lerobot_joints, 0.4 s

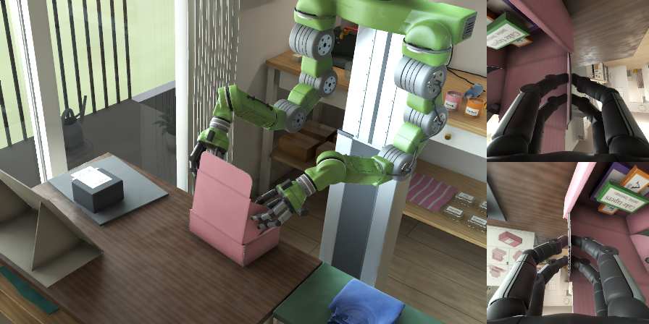R joints 4 -21 64 80 44 -101 -81, 594 -178 1057, 64 18 -75, -34 94 -6, 0, tips 18 -4 146, 18 8 145, -18 8 146, -18 -5 145. L joints -10 -27 51 87 31 -62 -94, 600 56 1030, 80 -34 -49, 43 90 8, 0, tips 18 8 145, 18 -5 145, -18 -5 146, -18 7 145. Torso joints 777. Base. Camera 1582 866 1968, -64 -57 -51, -69 73 5
{"right_j1.pos": 4.1, "right_j2.pos": -21.4, "right_j3.pos": 64.4, "right_j4.pos": 80.4, "right_j5.pos": 44.4, "right_j6.pos": -101.1, "right_j7.pos": -80.9, "right_grip.pos": 0, "right_thumb_x.pos": 18.3, "right_thumb_y.pos": -3.5, "right_thumb_z.pos": 145.8, "right_index_x.pos": 18.4, "right_index_y.pos": 8.4, "right_index_z.pos": 145.4, "right_middle_x.pos": -18.4, "right_middle_y.pos": 7.7, "right_middle_z.pos": 146.0, "right_ring_x.pos": -18.4, "right_ring_y.pos": -4.7, "right_ring_z.pos": 145.1, "left_j1.pos": -9.8, "left_j2.pos": -26.7, "left_j3.pos": 51.2, "left_j4.pos": 87.4, "left_j5.pos": 31.4, "left_j6.pos": -62.1, "left_j7.pos": -94.1, "left_grip.pos": 0, "left_thumb_x.pos": 18.2, "left_thumb_y.pos": 7.6, "left_thumb_z.pos": 145.2, "left_index_x.pos": 18.4, "left_index_y.pos": -4.5, "left_index_z.pos": 145.3, "left_middle_x.pos": -18.4, "left_middle_y.pos": -5.0, "left_middle_z.pos": 146.0, "left_ring_x.pos": -18.4, "left_ring_y.pos": 7.1, "left_ring_z.pos": 145.4, "t1.pos": 776.8, "forward.pos": 0.0, "left.pos": 0.0, "turn_left.pos": 0.0}

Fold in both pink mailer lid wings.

{"right_j1.pos": -7.1, "right_j2.pos": -32.8, "right_j3.pos": 57.3, "right_j4.pos": 93.7, "right_j5.pos": 14.8, "right_j6.pos": -77.9, "right_j7.pos": -57.4, "right_grip.pos": 0, "right_thumb_x.pos": 18.3, "right_thumb_y.pos": 24.2, "right_thumb_z.pos": 126.8, "right_index_x.pos": 18.4, "right_index_y.pos": -29.0, "right_index_z.pos": 118.7, "right_middle_x.pos": -18.4, "right_middle_y.pos": -30.5, "right_middle_z.pos": 118.7, "right_ring_x.pos": -18.4, "right_ring_y.pos": 29.2, "right_ring_z.pos": 121.2, "left_j1.pos": -31.4, "left_j2.pos": -25.6, "left_j3.pos": 41.7, "left_j4.pos": 88.3, "left_j5.pos": -31.0, "left_j6.pos": -54.3, "left_j7.pos": -28.5, "left_grip.pos": 0, "left_thumb_x.pos": 18.5, "left_thumb_y.pos": -19.0, "left_thumb_z.pos": 128.4, "left_index_x.pos": 18.4, "left_index_y.pos": 32.1, "left_index_z.pos": 117.3, "left_middle_x.pos": -18.4, "left_middle_y.pos": 34.0, "left_middle_z.pos": 116.2, "left_ring_x.pos": -18.4, "left_ring_y.pos": -29.8, "left_ring_z.pos": 117.9, "t1.pos": 776.7, "forward.pos": 0.0, "left.pos": 0.2, "turn_left.pos": 0.0}
